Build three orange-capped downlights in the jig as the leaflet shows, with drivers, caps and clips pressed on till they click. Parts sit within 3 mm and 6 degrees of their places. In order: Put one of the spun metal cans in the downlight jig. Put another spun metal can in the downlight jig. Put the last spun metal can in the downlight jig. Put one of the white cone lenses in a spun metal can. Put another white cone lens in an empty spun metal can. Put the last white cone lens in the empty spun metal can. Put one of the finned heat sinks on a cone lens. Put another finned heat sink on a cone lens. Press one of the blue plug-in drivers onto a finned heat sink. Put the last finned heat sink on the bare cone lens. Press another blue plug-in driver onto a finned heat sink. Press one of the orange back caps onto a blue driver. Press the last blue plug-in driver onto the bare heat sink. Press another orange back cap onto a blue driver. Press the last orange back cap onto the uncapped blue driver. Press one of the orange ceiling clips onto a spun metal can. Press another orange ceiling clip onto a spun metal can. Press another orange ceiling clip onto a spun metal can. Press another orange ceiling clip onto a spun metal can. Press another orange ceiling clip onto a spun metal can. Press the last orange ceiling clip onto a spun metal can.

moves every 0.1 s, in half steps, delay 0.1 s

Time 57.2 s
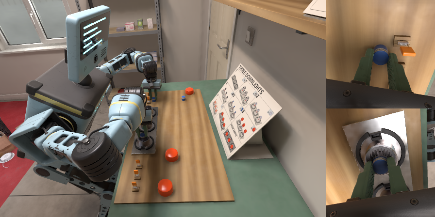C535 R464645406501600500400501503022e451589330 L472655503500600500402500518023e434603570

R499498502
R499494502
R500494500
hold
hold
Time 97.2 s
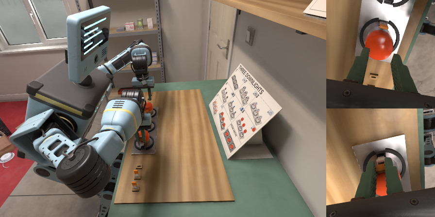C535 R464642396500600500400500503015e445591321 L465633468500600500400500502036e454584544

L495526609e432540588
L493526608e424540583
L495524611
L497522605
L496524582
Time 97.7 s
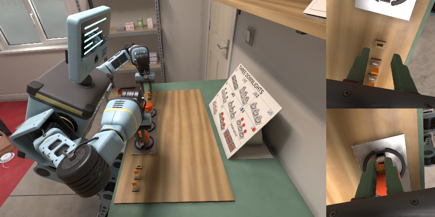C535 R464642396500600500400500502015e445591321 L464640498500600499400500502036e434595569

L496524554
L499514525502500501500
hold
hold
L500500500
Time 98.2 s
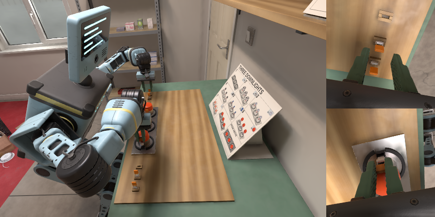C535 R464642396500600500400500503015e445591321 L464644511500600500400500502036e423601576

L500502500
R500506500500502500500 L503514499
R503512499 L505526498
R503518499 L504530499
R500522500 L502526501
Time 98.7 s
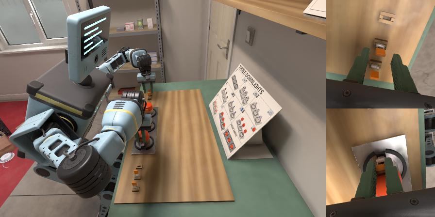C535 R464643396500600500400500503015e445592321 L464647511500600500400500502036e424602576

R498524499 L500518500
R500528500 L500508500500500500464
R502524501
R500528500
R500530500 L503502499
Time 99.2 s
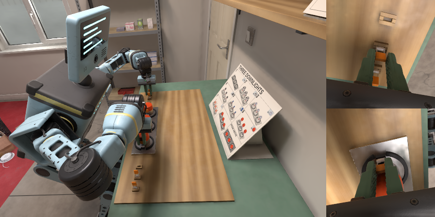C535 R464647396500600500400500504015e445594321 L464651511500600500400500502015e424604576

R501528498
R501518498e502500505
R501508498
R500500500
R500492500
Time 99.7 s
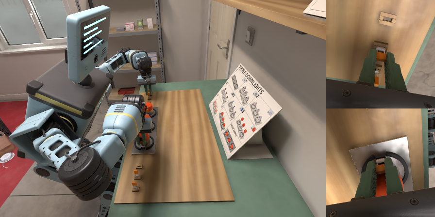C535 R464648396500600501400500504015e445594321 L464651511500600500400500502015e424604576

hold
R502494501
hold
hold
R500502500 L500480500
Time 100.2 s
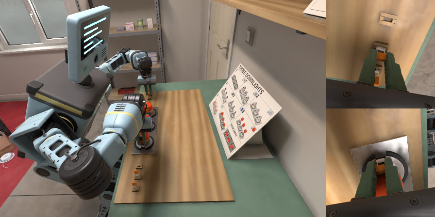C535 R464647396500600500400500503015e445593321 L464651511500600500400500502015e424604576

R500506500 L501456496
L503436480e518464485
R501502498500500500513 L505428457
L505448425
L504480400
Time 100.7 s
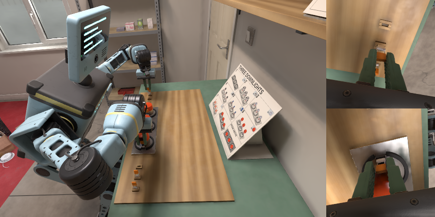C535 R464647396500600500400500503027e445593321 L465637504500600500400500502015e428597573

L505494389e581462427
R500496500 L507496392e574466422
R499476502 L503500414e555476435
R499454497 L502506441e535486455
R498436482 L501504473e516494478
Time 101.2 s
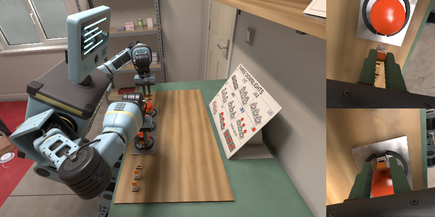C535 R464644395500600500400500503028e445593321 L466636478500600501400500502015e448588554

R496436463500500500508
R493476432
R489518407 L500500500
R488538396e420542427
R489540399500498500500e417542436
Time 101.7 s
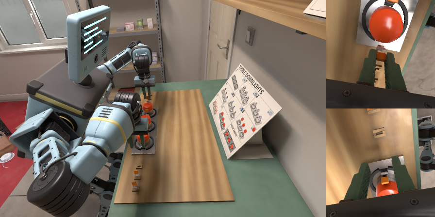C535 R462638378500600500400500503036e434593311 L466636475500600500400500502015e450587551

R491534418e429534454
R493528442
R497516471
hold
hold
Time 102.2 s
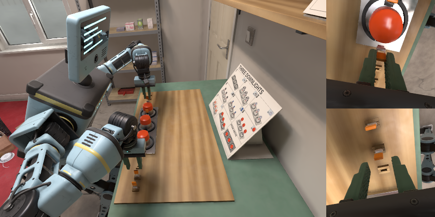C535 R461645362500600500400500502036e417601299 L466636475500600500400500502015e450587551

hold
R503512499 L500512500
R503526497 L502524501
R503530497 L502530501
R503526499 L500532500
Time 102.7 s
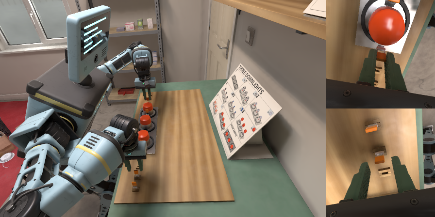C535 R461648362500600500400500503036e417602299 L466640476500600500400500502015e450588551

R500518500 L500532500
R499508502500500500464 L500528500
L500524500
R500502500 L500524500
L500524500
